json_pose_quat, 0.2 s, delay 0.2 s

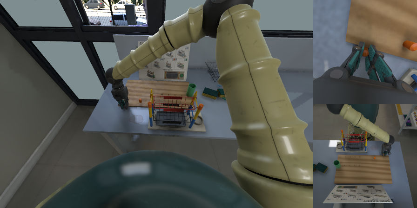R 539 300 31, 0 0 -100, 12 -99 0, 15. Camera 127 13 576, 64 11 -76, 16 -99 0
{"arm": {"position": [0.539, 0.300, 0.031], "rotation": [0.002, -0.998, -0.058, 0.002], "gripper": 0.015}}

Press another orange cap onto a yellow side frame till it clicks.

{"arm": {"position": [0.539, 0.296, 0.048], "rotation": [0.003, -0.998, -0.057, 0.002], "gripper": 0.000}}
